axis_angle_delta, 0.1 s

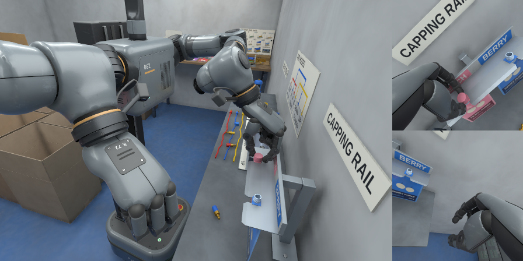R 434 -494 1091, -1 -1 -100, 95 -31 -1, 13, tips 17 26 123, 25 67 125, 6 44 75, -13 40 67. L 557 -210 1058, 0 0 -100, -100 -1 0, 8, tips 16 -29 123, 25 -62 125, 6 -45 64, -14 -42 57. Base. Camera 565 -643 1358, -33 79 -51, 91 41 3

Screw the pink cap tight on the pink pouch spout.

right position: 0.0 0.0 0.0; gripper: 1.3; thumb: 0.0 0.0 0.0; index: 0.0 0.1 0.0; middle: 0.0 0.0 0.0; ring: 0.0 0.0 0.0
left position: -0.1 0.0 0.6; rotation: 0.00 0.00 1.00 7.0; gripper: 1.3; thumb: 0.0 0.4 0.0; index: 0.0 -0.5 0.0; middle: 0.0 0.0 0.1; ring: 0.0 0.0 0.0
base: 0.0 0.0 0.0
